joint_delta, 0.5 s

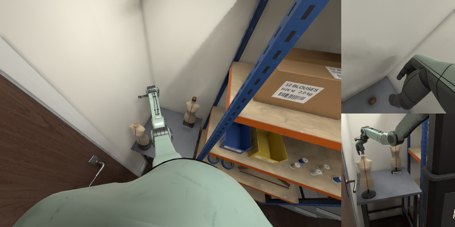R joints -34 41 59 -5 -63 8, 709 430 266, 0 0 -100, 89 45 0, 30, tips 20 22 148, 20 90 150, 8 52 90, -13 49 80. Torso joints 763. Base. Head 21 52. Camera 100 27 1016, 57 22 -79, 36 -93 0

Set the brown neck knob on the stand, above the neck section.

R500499505500496500501t500500500i500500500m500500500r500500500 T452 B500500500
